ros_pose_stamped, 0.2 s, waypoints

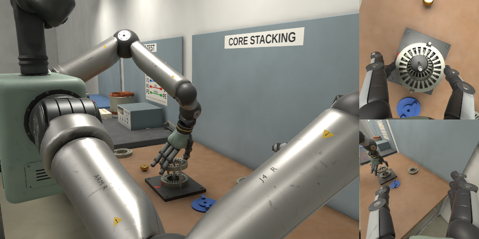R 527 -444 301, 61 72 -33, 75 -66 -4, 126, tips 0 -75 145, 23 74 147, 0 74 147, -23 74 147. L 518 121 103, -7 36 -93, 98 19 0, 98, tips 0 61 145, 23 -84 143, 0 -55 147, -23 -78 145. Base. Camera -37 -800 499, 52 83 -21, 85 -53 -1
right_pose: {position: {x: 0.5270, y: -0.4443, z: 0.3007}, orientation: {x: -0.747, y: -0.327, z: -0.520, w: 0.254}}
right_gripper: {position: 0.1261}
right_thumb: {thumb_x: 0.0000, thumb_y: -0.0753, thumb_z: 0.1451}
right_index: {index_x: 0.0230, index_y: 0.0736, index_z: 0.1467}
right_middle: {middle_x: 0.0000, middle_y: 0.0736, middle_z: 0.1467}
right_ring: {ring_x: -0.0230, ring_y: 0.0736, ring_z: 0.1467}
left_pose: {position: {x: 0.5181, y: 0.1211, z: 0.1026}, orientation: {x: -0.624, y: -0.758, z: -0.120, w: 0.146}}
left_gripper: {position: 0.0984}
left_thumb: {thumb_x: 0.0000, thumb_y: 0.0612, thumb_z: 0.1452}
left_index: {index_x: 0.0230, index_y: -0.0842, index_z: 0.1430}
left_middle: {middle_x: 0.0000, middle_y: -0.0548, middle_z: 0.1470}
left_ring: {ring_x: -0.0230, ring_y: -0.0780, ring_z: 0.1453}
base: {forward: 0.0000, left: 0.0000, turn_left: 0.000}

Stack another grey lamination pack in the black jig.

right_pose: {position: {x: 0.5270, y: -0.4447, z: 0.3006}, orientation: {x: -0.747, y: -0.327, z: -0.521, w: 0.254}}
left_pose: {position: {x: 0.5183, y: 0.1200, z: 0.0809}, orientation: {x: -0.624, y: -0.758, z: -0.120, w: 0.146}}
left_gripper: {position: 0.0840}
left_thumb: {thumb_x: 0.0000, thumb_y: 0.0219, thumb_z: 0.1431}
left_index: {index_x: 0.0230, index_y: -0.0886, index_z: 0.1400}
left_middle: {middle_x: 0.0000, middle_y: 0.0022, middle_z: 0.1340}
left_ring: {ring_x: -0.0230, ring_y: -0.0782, ring_z: 0.1450}
